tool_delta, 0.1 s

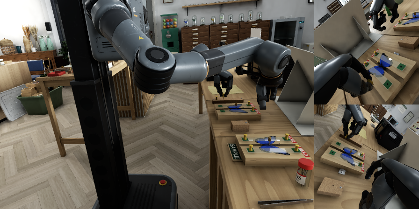R 355 300 697, 1 100 -1, 46 0 89, 16, tips 17 24 108, 26 69 109, 6 43 74, -13 40 66. L 286 316 924, 5 100 -5, -91 7 41, 0, tips 16 -37 124, 24 -55 125, 6 -44 69, -13 -41 62. Base. Camera 395, -3 35 94, 100 8 0

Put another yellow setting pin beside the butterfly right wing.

R500500500500500500501t500500500i500500500m500500500r500500500 L552495502499500491500t501496499i500505498m500500501r500500500 B500500500
